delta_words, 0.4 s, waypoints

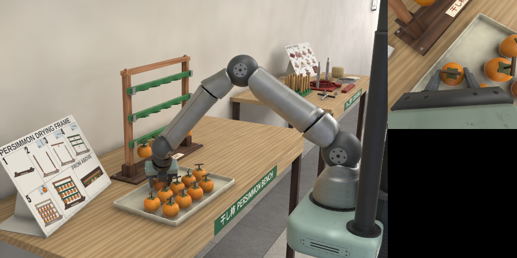R -126 684 1550, -10 82 56, 98 0 18, 54. Base. Camera 714, 0 29 96, 100 0 0

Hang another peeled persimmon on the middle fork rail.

R right 0 tipaway 0 close 4 B500500500
